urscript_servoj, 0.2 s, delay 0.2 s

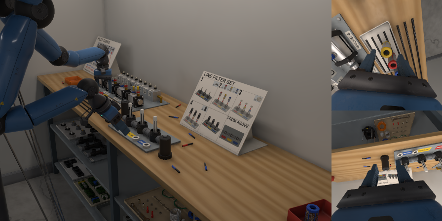R joints 1 -33 139 1 -71 -1, 354 -220 166, 57 0 -82, 0 100 0, 49. L joints 24 39 52 0 -91 30, 605 449 106, 0 0 -100, -81 59 0, 60. Torso joints 818. Base. Camera -237 -1327 711, 55 76 -35, 81 -58 0
servoj([0.0258, -0.5837, 2.4313, 0.0141, -1.2398, -0.0247]) # right
rq_move(121) # right
servoj([0.4172, 0.6780, 0.9049, -0.0036, -1.5797, 0.5263]) # left
rq_move(93) # left
set_torso([0.818])
set_base([0.000, 0.000, 0.0000])

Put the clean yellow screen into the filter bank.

servoj([0.4169, 0.7046, 0.7529, -0.0037, -1.4545, 0.5271]) # left
set_base([0.000, 0.000, -0.0001])
